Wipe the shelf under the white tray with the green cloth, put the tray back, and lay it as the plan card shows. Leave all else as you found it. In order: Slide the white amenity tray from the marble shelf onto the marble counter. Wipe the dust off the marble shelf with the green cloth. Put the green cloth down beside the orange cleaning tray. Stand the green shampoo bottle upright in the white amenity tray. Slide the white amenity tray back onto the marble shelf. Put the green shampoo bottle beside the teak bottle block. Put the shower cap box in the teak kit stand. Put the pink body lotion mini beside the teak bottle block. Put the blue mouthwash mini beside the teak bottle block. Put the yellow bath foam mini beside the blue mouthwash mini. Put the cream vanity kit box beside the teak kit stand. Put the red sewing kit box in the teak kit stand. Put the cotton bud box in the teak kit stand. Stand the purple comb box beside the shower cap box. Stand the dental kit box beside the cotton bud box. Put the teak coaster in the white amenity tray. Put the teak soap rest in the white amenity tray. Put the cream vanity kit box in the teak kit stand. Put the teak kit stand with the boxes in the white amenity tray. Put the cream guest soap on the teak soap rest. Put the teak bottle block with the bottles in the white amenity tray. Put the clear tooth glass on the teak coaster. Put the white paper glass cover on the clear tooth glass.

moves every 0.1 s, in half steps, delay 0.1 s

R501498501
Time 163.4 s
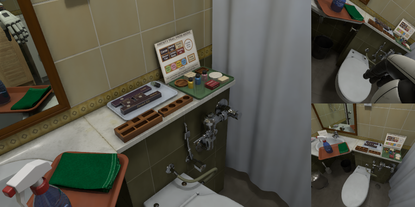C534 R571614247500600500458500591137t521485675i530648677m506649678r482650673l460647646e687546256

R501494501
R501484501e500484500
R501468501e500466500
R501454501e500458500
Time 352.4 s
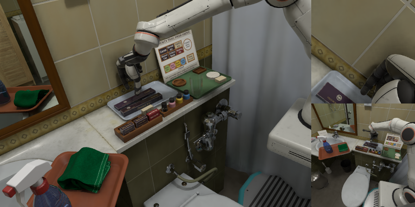C534 R463631478499600502437498578028t521532677i521601678m509562605r486557594l469556585e586537436

R503516500
R501504501
hold
hold
R503512497
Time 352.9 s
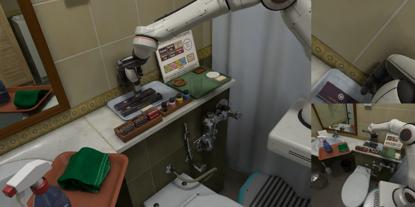C534 R463633478499600502438498578028t521532677i521601678m509562605r486557594l469556585e585538436

R504528496500502500500
R504532496
R501524499
R503512500
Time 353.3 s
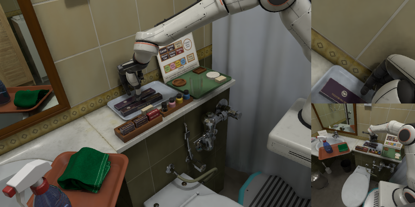C534 R463638477499600502438498579028t521532677i521601678m509562605r486557594l469556585e584539436

R503502500
hold
hold
Rt500506500i500495500
hold
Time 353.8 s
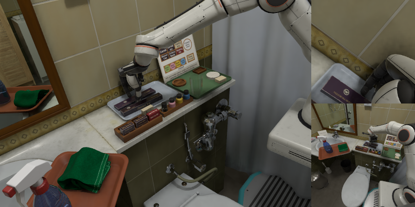C534 R463640477499600502438498579027t521533677i521600678m509562605r486557594l469556585e583539436

Rt500506500i500495500
Rt500505500i500495500
Rt500505500i500495500
Rt500503499i500497499r500500499l501500499
Rt501505498i501495498m500500496r500500496l501500496
hold
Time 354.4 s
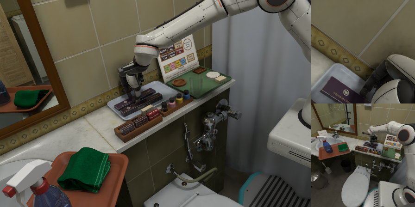C534 R463640477499600502438498579020t521538677i522595678m509562604r486557592l470556583e583539436

Rt500507499i500494499m500500495r500500496l501500496
Rm500500495r500500496l501501496
hold
Rm500500496r500501497l500501497
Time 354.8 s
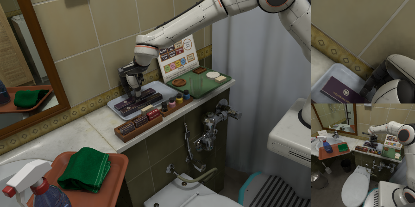C534 R463640477499600502438498579019t521538677i521595678m509562598r486557587l470557579e583539436

hold
Rm500501498r500502498
hold
hold
R503488500
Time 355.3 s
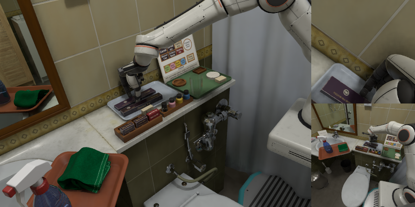C534 R463640477499600502438498579020t521538677i521595678m509563595r486559584l470557577e583539436

R504476499
R509462486
R519458470500502500500
R533474447500506500500
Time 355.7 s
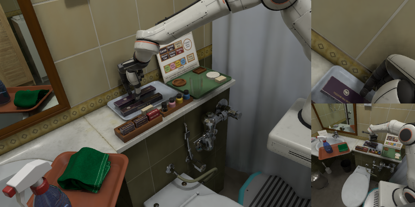C534 R465633474499600502439498579020t521538677i521595678m509563595r486559584l470557577e587536434

R540496434500508500500
R533508447
R519510470
R511512488499502499500
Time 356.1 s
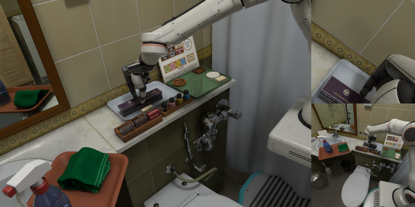C534 R471634463498600502442497581020t521538677i521595678m509563595r486559584l470557577e592533430

R504510496
R503510500
R503512500
hold
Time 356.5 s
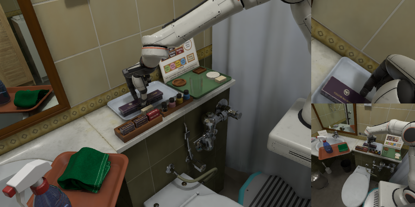C534 R471635463498600502442498582019t521539677i521595678m509563595r486559584l470557577e591533430

hold
hold
hold
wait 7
R503480500t501508498i501491498r499501499
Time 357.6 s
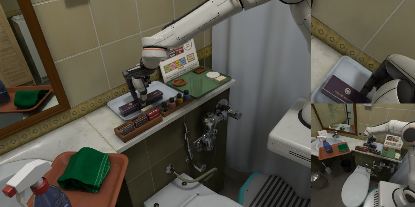C534 R471636463499600502442498582017t521540677i521594678m509563595r486559584l470557577e591533430

R503462497500502500500t502513497i502486497m500500498r499501498l500501498
R502448493501510504500t501514496i502485496m500500497r499501497
R498446486502520509500t501514496m500501496r500501497l500501497
R493450480505528512500r500501497
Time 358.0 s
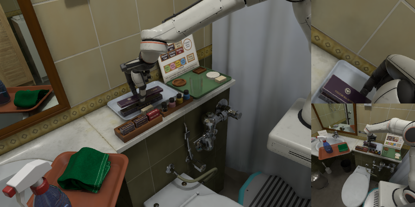C534 R471627461495600502449496586017t521540676i521594678m509563591r486560582l469559574e593531428

R491456475506530513500m500501498r500502498l500501498
R492462473506530516500
R494466473506532516500
R493472474506532516500
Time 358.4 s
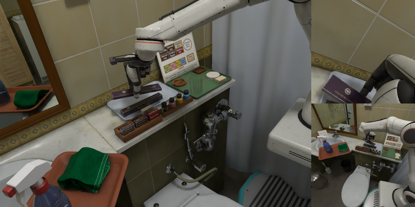C534 R468618456485598509472487595019t521539676i521594678m509564589r486561580l468560572e592532424

R492474473508530517500
R493476471508528517500
R494476473509528519500
R493480474507528520500
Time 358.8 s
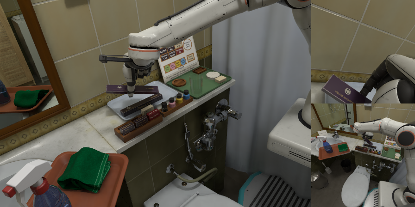C534 R466612450473594520498479598019t521539676i521594678m509564589r486561580l468560572e589535420

R493482474509528522500
R493484474509528522500
R493484474507526523500
R494486476509524525500
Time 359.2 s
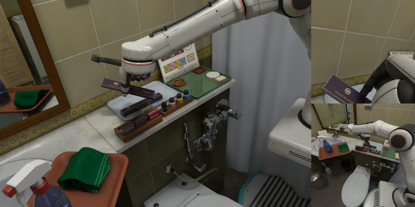C534 R463608445462587531522476594019t521539676i521594678m509564589r486561580l468560572e584539415

R496488477509524525500
R494490476507524526500
R494492478507522526500
R496492477508522527500
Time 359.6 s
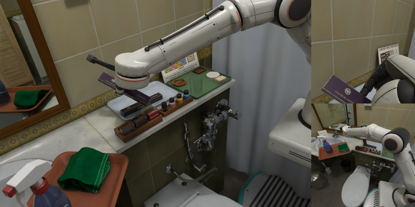C534 R461606441453578542540477589019t521539676i521594678m509564589r486561580l468560572e580544410

R497492479508522527500
R494496478508522527500
R494498481507520529500
R494498481507518529500
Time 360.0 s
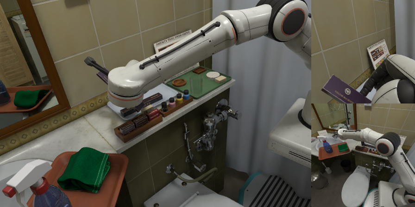C534 R459604437445563555560484578019t521539676i521594678m509564589r486561580l468560572e574551405

R495498480507518529500
R495500483505520530500
R497504484505518530500
R495506483505518530500
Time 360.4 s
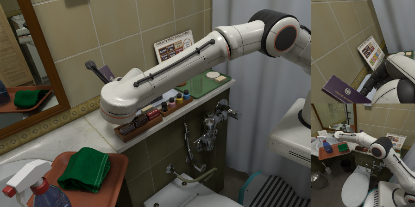C534 R458604434442550564572495569019t521539676i521594678m509564589r486561580l468560572e569559401

R495508483505516530500
R495512488504514529500
R499516493504512523500
R499522496502508514500
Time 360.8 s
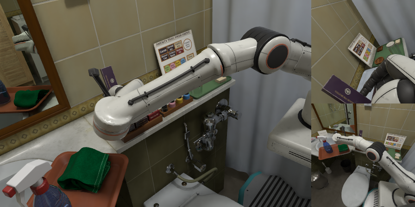C534 R457606431441536572579508560019t521539676i521594678m509564589r486561580l468560572e565568398

R500524497501504507500
R503514500
R503504500
R503498500
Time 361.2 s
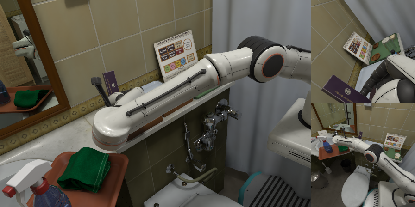C534 R456610431441533574580511559019t521539676i521594678m509564589r486561580l468560572e564571398

R503498500500500500500
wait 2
R500502500501502501500
R499506499504502502500
R499508499
